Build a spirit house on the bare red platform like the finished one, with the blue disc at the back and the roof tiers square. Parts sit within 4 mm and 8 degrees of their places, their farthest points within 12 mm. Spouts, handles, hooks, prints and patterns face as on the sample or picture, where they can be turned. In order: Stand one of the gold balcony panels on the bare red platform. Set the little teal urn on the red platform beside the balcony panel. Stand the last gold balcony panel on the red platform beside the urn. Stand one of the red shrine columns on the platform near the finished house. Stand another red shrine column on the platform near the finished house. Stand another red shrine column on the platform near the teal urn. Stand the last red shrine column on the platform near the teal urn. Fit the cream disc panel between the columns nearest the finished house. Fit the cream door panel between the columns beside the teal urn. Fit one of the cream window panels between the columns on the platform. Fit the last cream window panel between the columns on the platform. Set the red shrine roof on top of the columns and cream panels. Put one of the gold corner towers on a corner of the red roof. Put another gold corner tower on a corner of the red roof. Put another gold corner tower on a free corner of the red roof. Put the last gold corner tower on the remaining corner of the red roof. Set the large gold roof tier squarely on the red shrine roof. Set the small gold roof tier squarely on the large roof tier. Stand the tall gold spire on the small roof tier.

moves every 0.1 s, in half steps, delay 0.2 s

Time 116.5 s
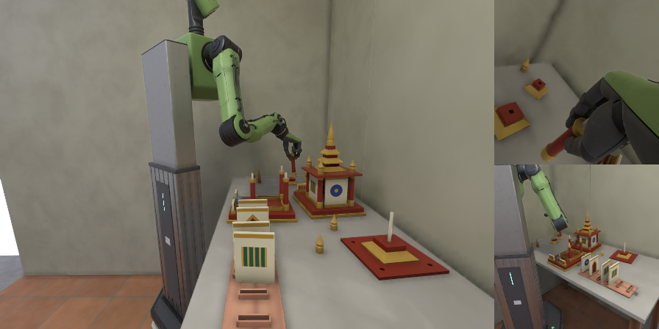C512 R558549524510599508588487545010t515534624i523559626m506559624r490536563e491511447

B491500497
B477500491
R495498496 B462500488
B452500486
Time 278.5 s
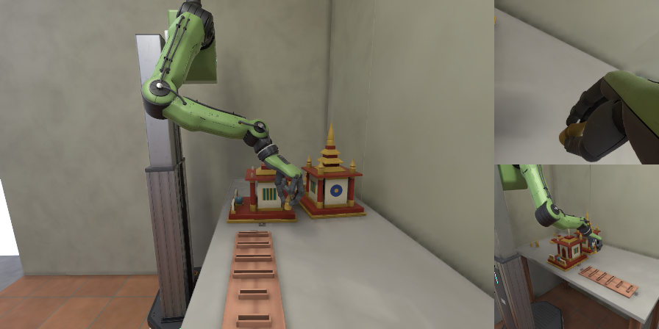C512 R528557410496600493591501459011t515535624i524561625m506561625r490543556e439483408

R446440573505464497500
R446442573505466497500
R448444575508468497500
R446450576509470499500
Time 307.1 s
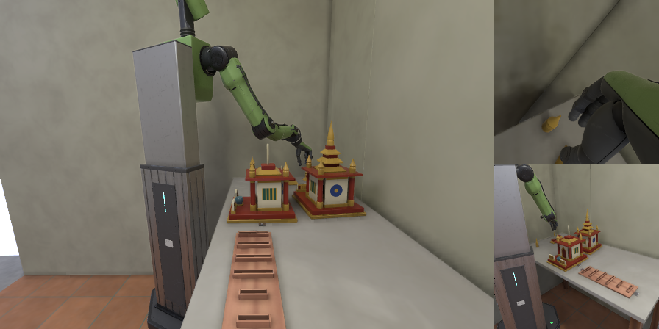C512 R589568583503600497590499544035t515522624i524571625m506572626r490541565e522509514

R517518517504502502500
R509516509
hold
hold
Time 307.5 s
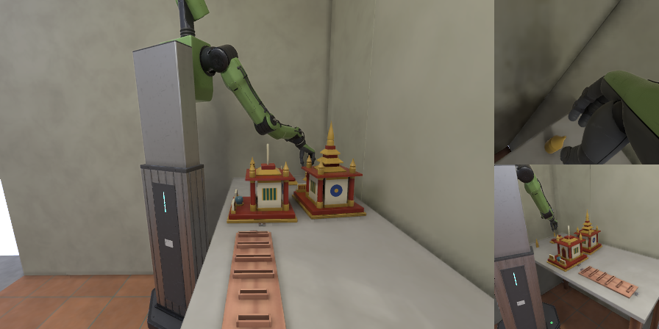C512 R593572588500600499591500542035t515522624i524571625m506572626r490541565e524506522

hold
hold
R502514499
R500530497500498500500
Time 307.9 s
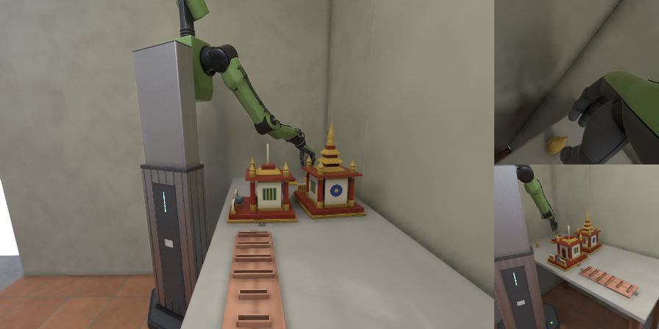C512 R593572588501600500591500542035t515522624i524571625m506572626r490541565e524506522

R498536501500496500500
R498536501500496500500
R500532500
R502524499500498500500
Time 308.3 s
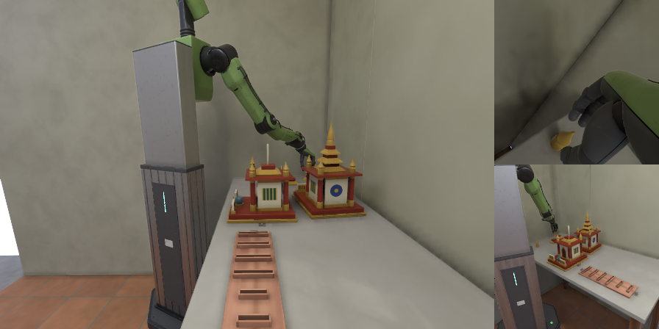C512 R593580588500600500589500545035t515522624i524571625m506572626r490541565e524505525

R500518500500498500500
R500514500
R499508498
hold
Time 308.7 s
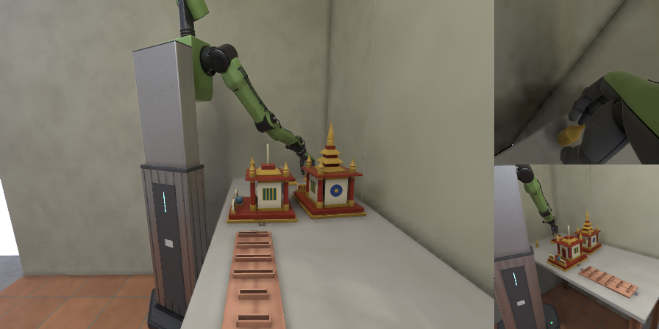C512 R593584588500600500589500546035t515522624i524571625m506572626r490541565e525504528

hold
R500500500
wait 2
R498500501
R500500503
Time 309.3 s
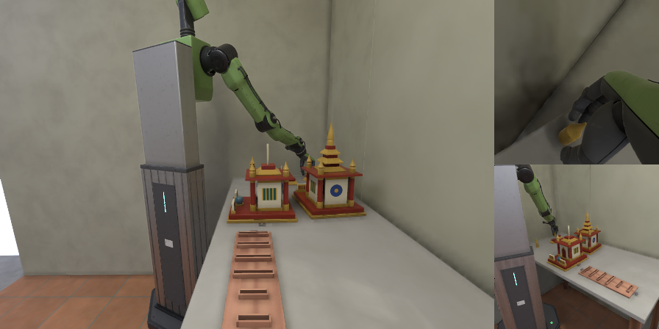C512 R593584587500600500589500546035t515522624i524571625m506572626r490541565e525504528

hold
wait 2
Rt500509500i500492500m500491500
Rt500512500i500488500m500487500
Rt500512500i500488500m500487500
